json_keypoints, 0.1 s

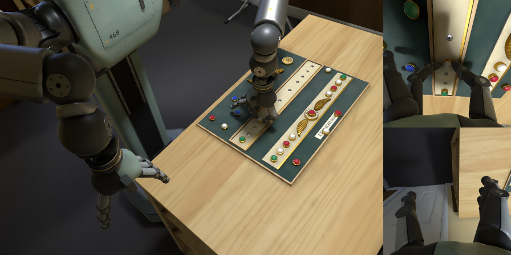R 511 -327 263, 0 0 -100, 0 100 0, 126, tips 0 -75 145, 23 74 147, 0 74 147, -23 74 147. L 493 162 37, 0 0 -100, 100 1 0, 20, tips 0 20 145, 23 -100 132, 0 -18 147, -23 -100 132. Base. Camera 849 -377 822, -51 36 -78, 71 69 -15
{"right": {"points": [510.8, -327.5, 382.7, 510.5, -400.4, 262.7, 510.6, -254.3, 262.8], "thumb": [0.0, -75.3, 145.1], "index": [23.0, 73.6, 146.7], "middle": [0.0, 73.6, 146.7], "ring": [-23.0, 73.6, 146.7]}, "left": {"points": [493.4, 161.8, 157.2, 513.7, 162.6, 37.2, 473.2, 162.1, 37.2], "thumb": [0.0, 20.0, 144.7], "index": [23.0, -99.5, 131.6], "middle": [0.0, -18.2, 146.9], "ring": [-23.0, -99.5, 131.6]}, "base": [0.0, 0.0, 0.000]}

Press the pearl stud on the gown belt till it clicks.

{"right": {"points": [510.6, -327.5, 382.9, 510.3, -400.4, 262.8, 510.3, -254.3, 263.0]}, "left": {"points": [492.9, 162.1, 170.9, 511.1, 162.8, 51.0, 475.1, 162.3, 50.9], "thumb": [0.0, 16.1, 144.6], "index": [23.0, -103.0, 128.6], "middle": [0.0, -18.0, 146.6], "ring": [-23.0, -103.0, 128.6]}}
